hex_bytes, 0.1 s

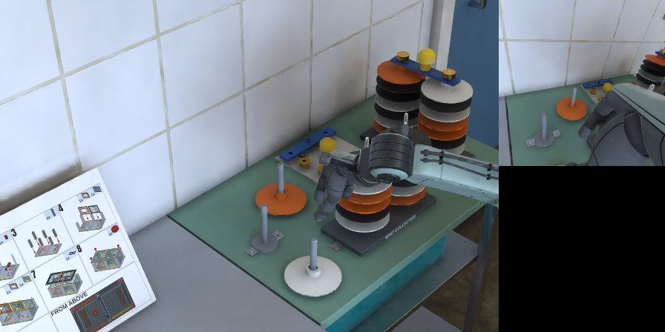R 111 1021 1270, -41 91 2, 5 0 100, 25, tips 20 26 148, 20 86 150, 8 52 90, -13 48 79. Base. Camera 1213, -2 59 81, 100 3 0

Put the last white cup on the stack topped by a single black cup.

79E7D19117AC8098AFC97800800800800800800800800800800800800800800800
